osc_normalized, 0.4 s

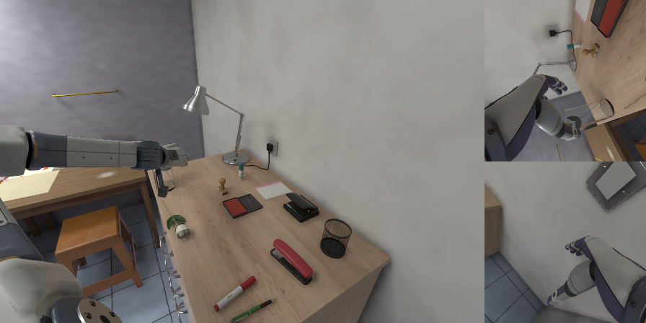R 529 -332 297, 0 0 -100, 100 0 0, 96, tips 15 -12 123, 21 106 124, 4 106 125, -13 107 122, -28 104 102. L 458 693 237, 14 80 -59, -98 20 3, 81, tips 15 1 124, 24 -95 125, 7 -95 125, -10 -40 66, -21 -39 60. Head 41 28. Camera 119 59 606, 67 58 -46, 65 -76 0

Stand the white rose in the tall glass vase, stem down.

[0.000, -0.001, 0.000, 0.000, 0.000, -0.001, -1.00, 0.000, 0.000, 0.000, 0.000, 0.000, 0.000, 0.000, 0.000, 0.000, 0.000, 0.000, 0.000, 0.000, 0.000, 0.000, -0.179, -0.438, -0.304, -0.329, 0.055, -0.056, -0.68, 0.000, 0.000, 0.000, 0.000, 0.000, 0.000, 0.000, 0.000, 0.000, 0.000, 0.000, 0.000, 0.000, 0.000, 0.000, 0.000, 0.000]
